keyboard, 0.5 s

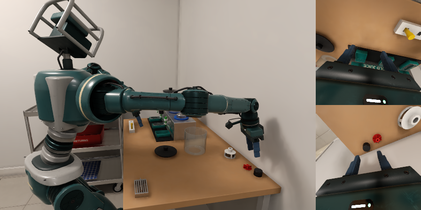R 417 390 715, 23 97 -1, 4 0 100, 50. L -111 403 1104, 33 94 6, -18 0 98, 76. Base. Camera 504, 0 25 97, 100 0 0

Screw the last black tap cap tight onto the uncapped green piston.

R> d25 f55 s11 e1
